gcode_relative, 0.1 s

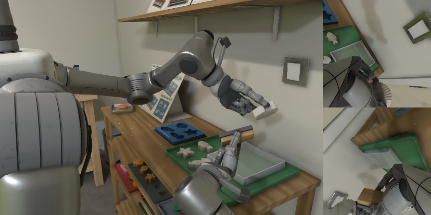R 538 -175 189, 76 26 60, 50 34 -79, 20, tips 15 27 134, 16 77 135, 7 49 68, -11 46 61. L 613 -189 269, 34 -86 -38, -56 -51 66, 31, tips 13 -18 134, 17 -82 135, 7 -49 67, -11 -46 60. Base. Camera 55 -554 480, 51 80 -31, 83 -55 -4

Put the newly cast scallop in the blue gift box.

T1 G91 G1 X-0.1 Y0.4 Z-2.1 A-1.4 B-0.3 C0.5 S4.0
T2 G91 G1 X1.5 Y6.2 Z-2.4 A0.6 B-0.3 C0.0 S16.2
